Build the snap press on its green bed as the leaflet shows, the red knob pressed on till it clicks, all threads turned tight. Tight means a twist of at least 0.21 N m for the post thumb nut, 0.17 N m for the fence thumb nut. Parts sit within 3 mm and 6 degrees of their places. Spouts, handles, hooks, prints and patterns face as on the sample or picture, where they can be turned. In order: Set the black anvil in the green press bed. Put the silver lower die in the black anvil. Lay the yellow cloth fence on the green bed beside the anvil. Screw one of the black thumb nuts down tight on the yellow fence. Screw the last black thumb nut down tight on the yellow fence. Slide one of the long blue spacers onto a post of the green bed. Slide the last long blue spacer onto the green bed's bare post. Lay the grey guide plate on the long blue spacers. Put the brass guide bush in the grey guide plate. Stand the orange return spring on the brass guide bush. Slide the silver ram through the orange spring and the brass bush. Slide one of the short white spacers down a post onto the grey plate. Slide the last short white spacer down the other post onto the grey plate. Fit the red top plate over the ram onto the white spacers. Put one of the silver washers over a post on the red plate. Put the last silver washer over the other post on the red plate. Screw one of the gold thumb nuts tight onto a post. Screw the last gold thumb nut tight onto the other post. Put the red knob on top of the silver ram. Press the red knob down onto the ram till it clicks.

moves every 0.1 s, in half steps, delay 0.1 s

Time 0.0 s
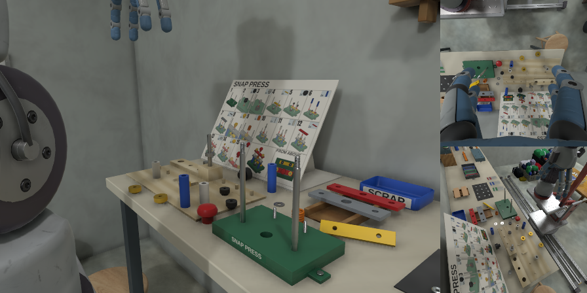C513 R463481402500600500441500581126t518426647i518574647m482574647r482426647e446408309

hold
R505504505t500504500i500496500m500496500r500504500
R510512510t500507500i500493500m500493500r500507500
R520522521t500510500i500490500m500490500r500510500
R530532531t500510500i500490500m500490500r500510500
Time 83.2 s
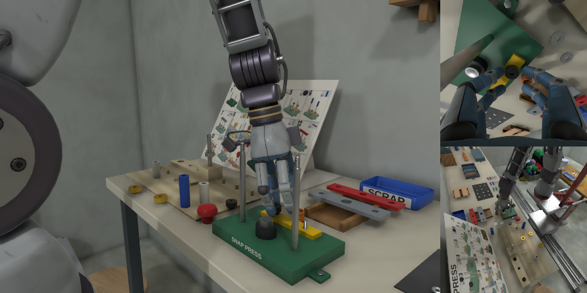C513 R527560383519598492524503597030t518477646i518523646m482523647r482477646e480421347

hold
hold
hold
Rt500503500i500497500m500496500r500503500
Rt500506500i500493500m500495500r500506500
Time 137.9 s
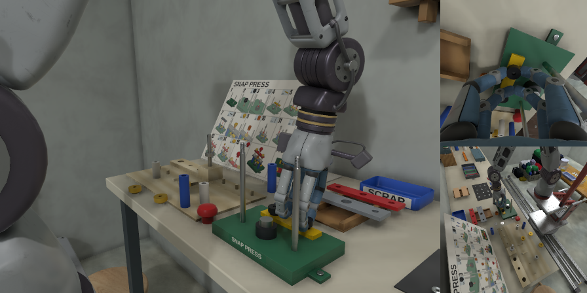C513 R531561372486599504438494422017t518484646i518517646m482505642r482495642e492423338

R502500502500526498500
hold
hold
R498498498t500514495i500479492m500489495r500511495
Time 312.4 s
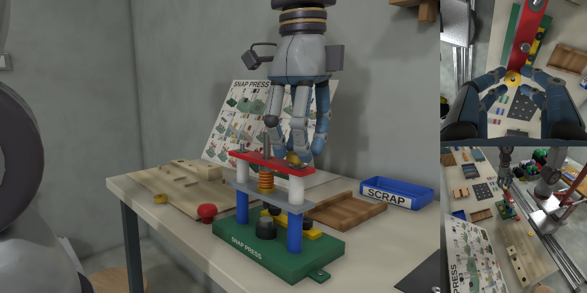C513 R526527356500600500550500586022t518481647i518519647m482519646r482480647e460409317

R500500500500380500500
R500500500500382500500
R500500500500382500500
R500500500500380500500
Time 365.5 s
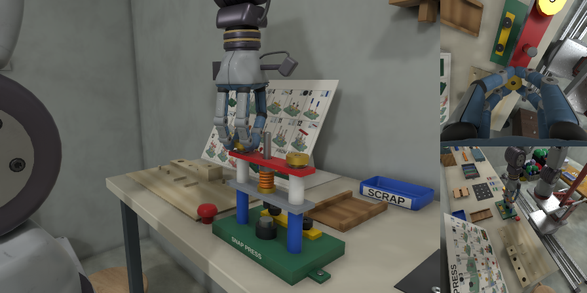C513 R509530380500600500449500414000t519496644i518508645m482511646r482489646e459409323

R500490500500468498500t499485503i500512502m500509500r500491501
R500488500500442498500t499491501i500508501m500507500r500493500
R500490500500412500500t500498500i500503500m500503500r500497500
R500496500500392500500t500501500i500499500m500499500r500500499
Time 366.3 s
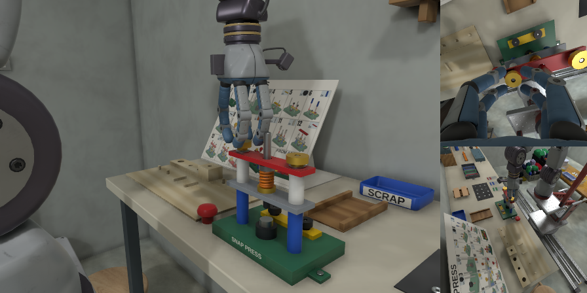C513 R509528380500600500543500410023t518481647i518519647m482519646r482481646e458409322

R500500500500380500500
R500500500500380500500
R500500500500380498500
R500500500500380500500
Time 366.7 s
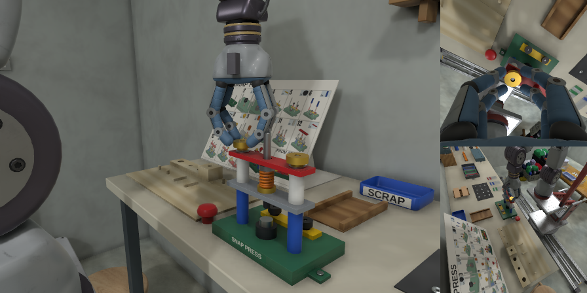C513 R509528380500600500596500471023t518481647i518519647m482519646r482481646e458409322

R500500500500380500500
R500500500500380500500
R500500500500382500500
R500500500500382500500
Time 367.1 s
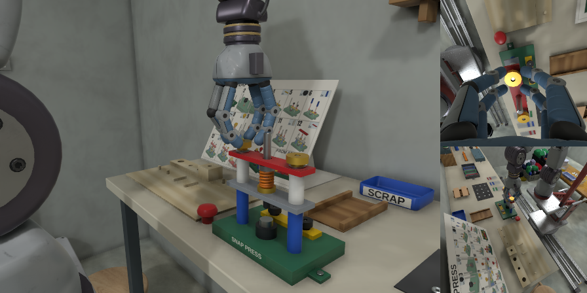C513 R509528380500600500591500542023t518481647i518519647m482519646r482481646e458409322

R500500500498380500500
R500500500500380500500
R500500500500380500500
R500500500500380500500
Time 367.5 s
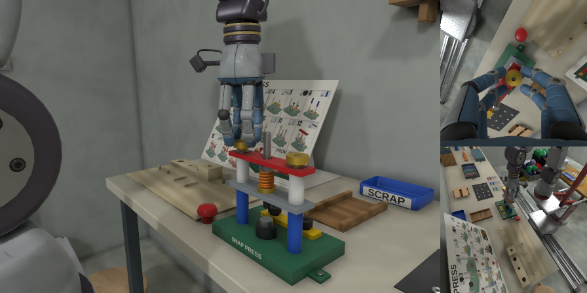C513 R509528380500600500531500595023t518481647i518519647m482519646r482481646e458409322

R500500500500380498500
R500500500500380498500
R500500500500380500500
R500500500498380500500
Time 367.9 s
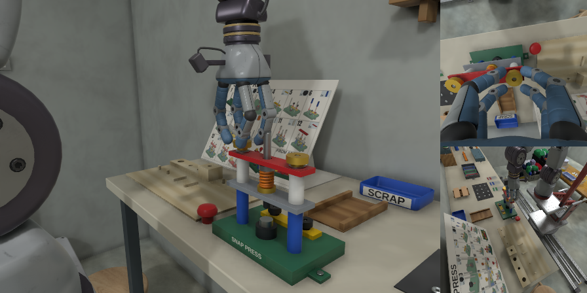C513 R509528380501600500450500587023t518481647i518519647m482519646r482481646e458409322

R500500500500382500500
R500500500500382500500
R500502500500380500500
R500506500500382498500
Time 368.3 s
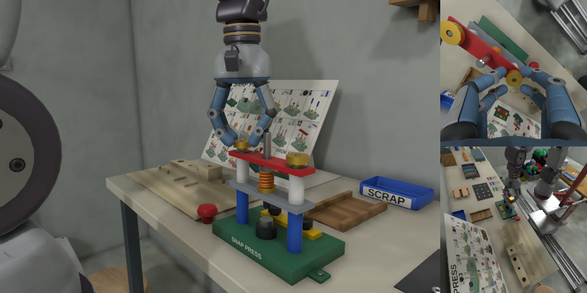C513 R509528380500600501401500513023t518481647i518519647m482519646r482481646e458409322

R500510500500398500500
R500512500500420500500
R500508500500454500500
hold
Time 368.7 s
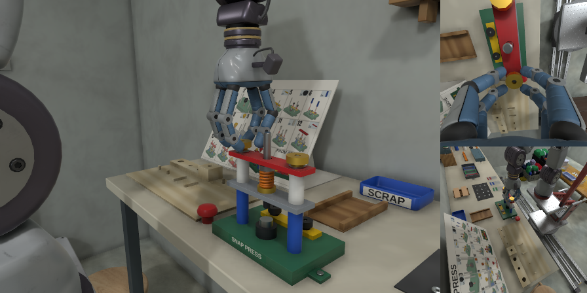C513 R509530380500600500417500445023t518481647i518519647m482519646r482481646e459409323

hold
hold
Rt500504500i500497500m500497500r500503500
Rt500505500i500495500m500495500r500504500
Rt500505500i500495500r500504500
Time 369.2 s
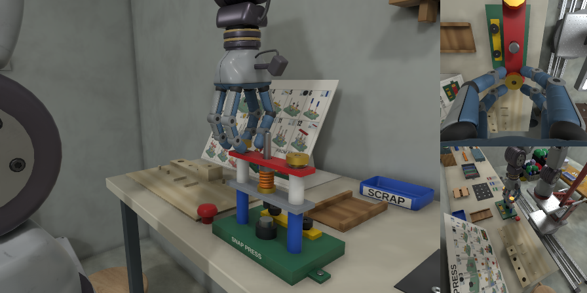C513 R509530380500600501421501439021t518482647i518519647m482519646r482481646e459409323

Rt500505500i500495500m500495500r500505500
Rt500505500i500495500m500495500r500505500
Rt500505500i500495500m500495500r500505500
Rt500505500i500495500m500494500r500499500
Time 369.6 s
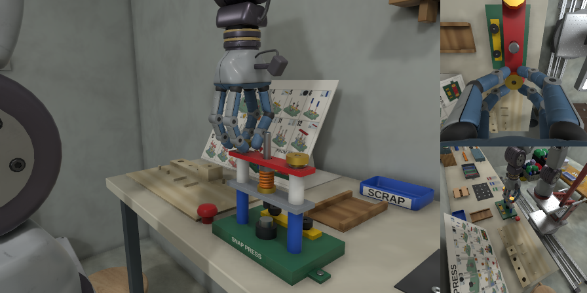C513 R509530380500600501421501439009t518488647i518513647m482514647r482486647e459409323

Rt500505500i500494500m500494500
Rt500506499i500494499m500493499
Rt500505499i500494499m500492498
Rt500507497i500490496m500488495r500510497
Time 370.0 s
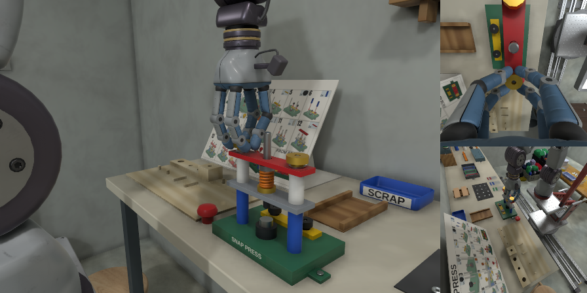C513 R509530380500600501421500439001t519492648i518509648m482512648r482485647e459409323

Rt500512493i500483491m500480490r500519492
Rt500516490i500477486m500474485r500525488
Rt499517491i500477487m500474486
R502498500500516500500t499515493
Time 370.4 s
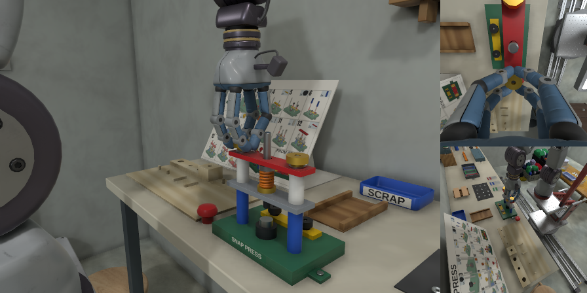C513 R509530380500600500421500439000t520496645i518506646m482509646r482490645e459409323

R502498500500544500500m500477488
R502498500500576500500
R502498500500604500500
R502498500500620500500
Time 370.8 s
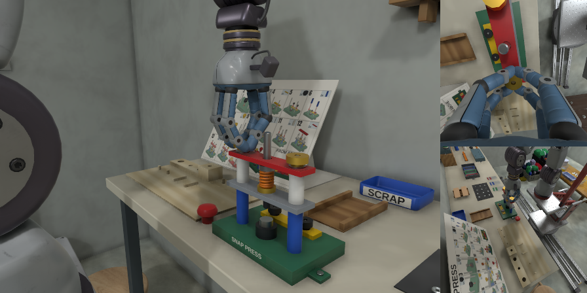C513 R508530380500600500408500462000t520498645i518505645m482508646r482491645e459409323

R502498500500626500500
R502498500500626500500
R502498500500626500500
R502498500500628500500
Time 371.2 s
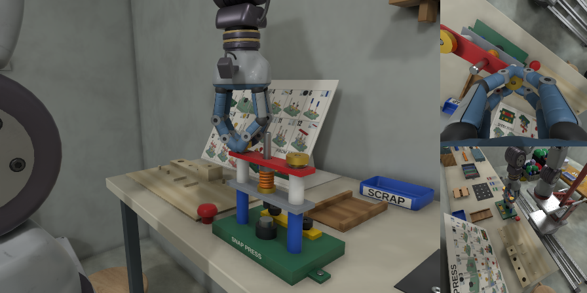C513 R508530380500600500410500543000t520499645i518506646m482508646r482491645e459409323

R504498499500628500500
R504498499500628500500m500477488
R504498499500626500500r500519491
R502498500500626500500
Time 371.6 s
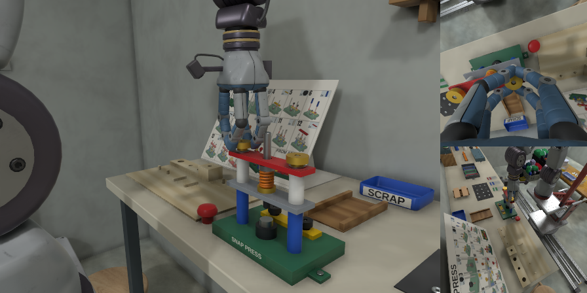C513 R508530380500600500474500597000t521499645i518506646m482508646r482491645e459409323

R502498498500626500500
R502498498500628500500
R502498498500628500500
R502498498500628500500
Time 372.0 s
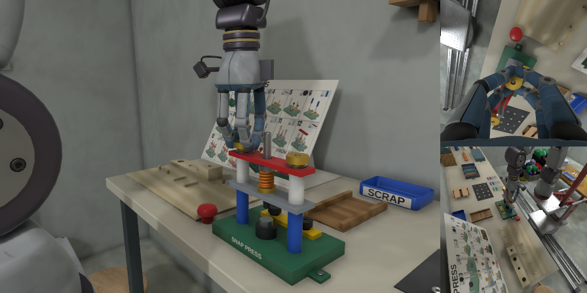C513 R508530380500600500547500588000t521499645i518506646m482507646r482491645e459409323

R502498498500626500500
R502498498500626500500
R502498498500626500500m500478488r500520490
R500498498500628500500
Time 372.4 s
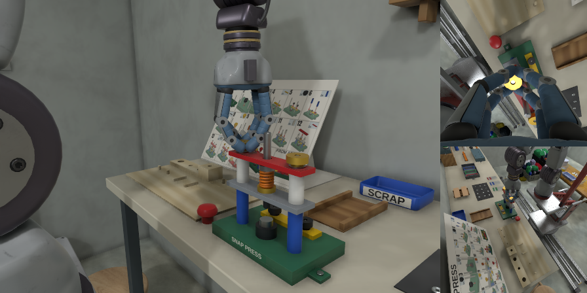C513 R509530380500600500599500510000t521498645i518506646m482506646r482491645e459410324

R500498498500626500500
R500498500500626500500
R500498500500626500500
R500498500500626500500
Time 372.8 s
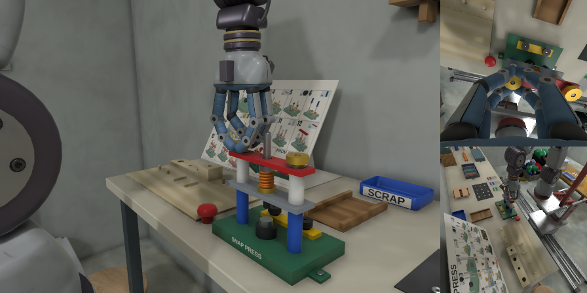C513 R509530380500600500572500430000t521498645i518505646m482506646r482491645e459410324

R500498500502626500500
R500498500502626500500
R502498502500626500500
R502498502500600500500
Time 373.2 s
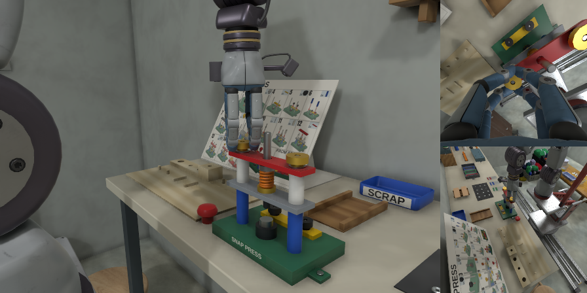C513 R509530380500600501493501400000t521498645i518506646m482506646r482491645e459409323

R502498502500552500500
R502498502500516500500i500478488
hold
hold
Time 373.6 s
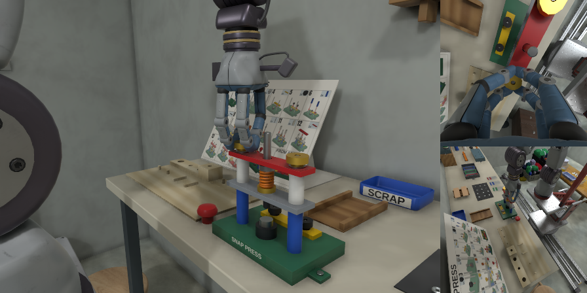C513 R508530380500600500450500414000t521499645i518506646m482506646r482491645e459409323

hold
R502496500500496498500t498505496i500486493m500486493r500513494
Rt498492500i500501498m500501498r500500499
R502494500500490500500t498483501i500512500m500511500r500491501
R502490502500468500500t498483502i500514501m500513501r500490502
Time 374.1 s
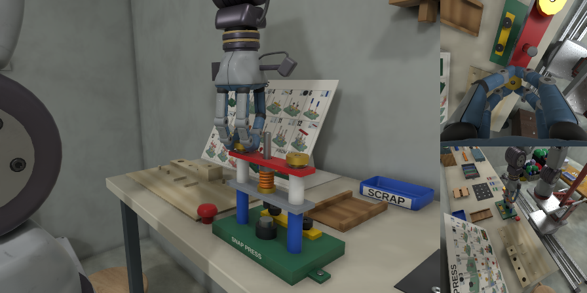C513 R508530380500600500450500413000t521496645i518506646m482507646r482490645e459409323

R502486500500442500500t498486502i500514502m500513501r500489502
R500490500500412500500t499495501i500507501m500509501r500494501
R500496500500392500500t499500500i500502500m500502500r500499500
R500500500500382500500t500502500i500499500m500499500
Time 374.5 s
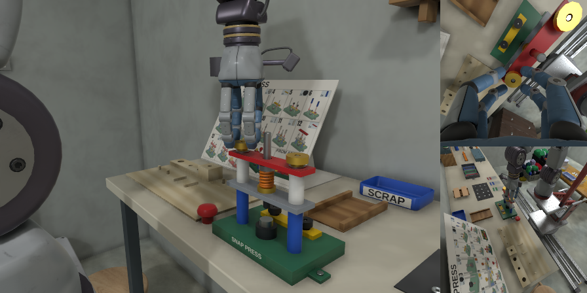C513 R509528380500600500484500401026t518479647i518521647m482521647r482480647e458409322

R500500500500380500500m500497500
R500500500500380500500m500498500
R500500500500380500500i500499500
R500500500500382500500
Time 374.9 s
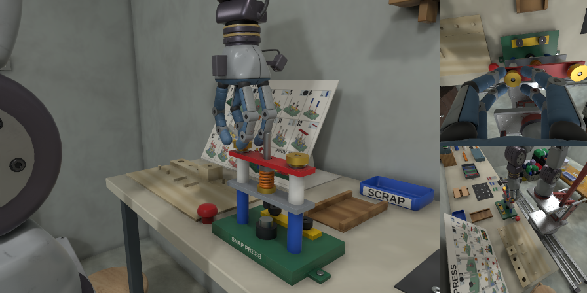C513 R509528380500600500561500421023t518481647i518520647m482520647r482480647e458409322

R500500500500382500500
R500500500500380500500
R500500500500380500500
R500500500500380500500
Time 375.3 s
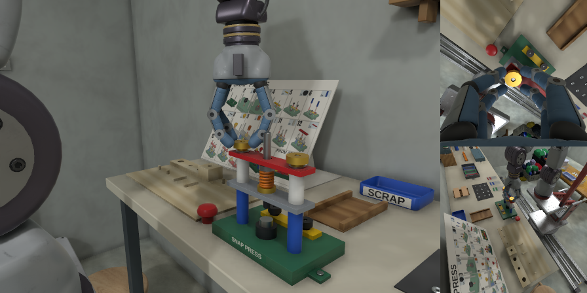C513 R509528380500600500600500491022t518481647i518519647m482519647r482480647e458409322

R500500500500380500500
R500500500500380500500
R500500500500380498500
R500500500500380498500
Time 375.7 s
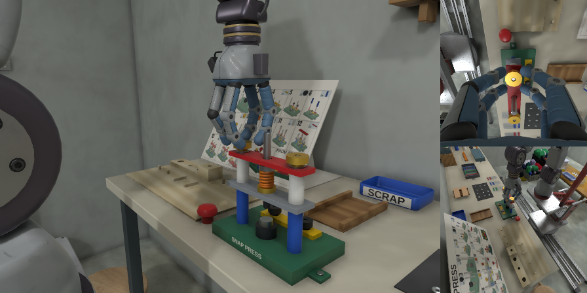C513 R509528380500600500574500568022t518481647i518519647m482519647r482480647e458409322

R500500500498380500500
R500500500498382500500
R500500500500382500500
R500500500500380500500
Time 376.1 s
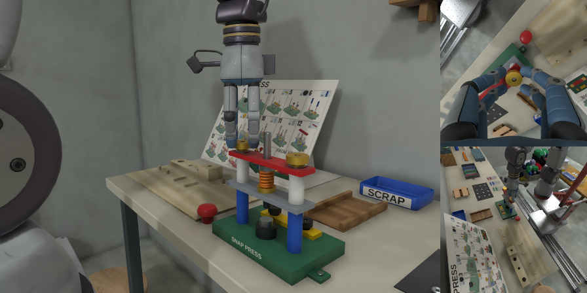C513 R509528380500600500500500600022t518481647i518519647m482519647r482480647e458409322

R500500500500380500500
R500500500500380500500
R500500500500380500500
R500502500500380500500
